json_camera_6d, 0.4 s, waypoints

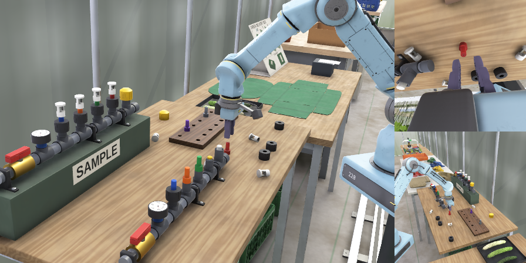R 93 7 1338, -5 93 37, 39 -32 86, 24. Base. Camera 571, 5 -93 -37
{"arm": {"position": [0.093, 0.007, 1.338], "rotation": [-0.918, -0.189, 0.350, 0.394, -0.321, 0.861], "gripper": 0.024}, "base": [0.000, 0.000, 0.000]}

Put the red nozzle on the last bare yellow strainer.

{"arm": {"position": [0.091, 0.041, 1.352], "rotation": [-0.917, -0.193, 0.350, 0.396, -0.326, 0.858], "gripper": 0.024}, "base": [0.000, 0.000, 0.000]}
